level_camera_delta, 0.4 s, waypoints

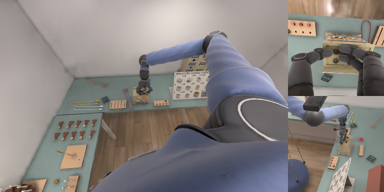R 2 801 648, 0 100 0, -100 0 -7, 16, tips 0 -20 159, 15 18 160, -15 18 160. Base. Camera 934, 0 80 61, 100 0 0

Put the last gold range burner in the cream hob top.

R519477498500511500501i500500500m500500500 B501500500
